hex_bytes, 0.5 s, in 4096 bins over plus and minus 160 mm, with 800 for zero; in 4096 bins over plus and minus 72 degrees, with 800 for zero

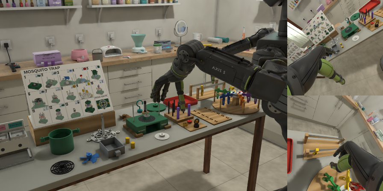R 461 512 1735, 2 100 -1, 14 1 99, 11, tips 15 28 124, 15 65 125, 6 44 74, -10 41 66, -22 39 59. L 90 335 869, 0 100 0, 56 0 -83, 96, tips 15 12 123, 21 -106 124, 4 -106 125, -13 -107 122, -28 -104 102. Base. Camera 646, -1 33 94, 100 2 0

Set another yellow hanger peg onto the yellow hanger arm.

B228C08C07F67FB427E2C800800800800800800800800800800800800800800800800800800800800800000800800800800800800800800800800800800800800800800800800
